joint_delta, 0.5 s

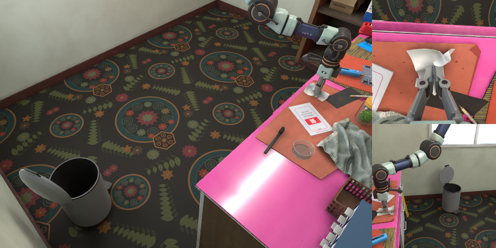R joints -25 27 56 0 -83 19, 446 207 783, 0 0 -100, -10 99 0, 2. Torso joints 346. Base. Camera 697 -830 1546, -48 48 -73, 70 71 0

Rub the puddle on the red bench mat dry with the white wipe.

R510501498500501490503 B500500500
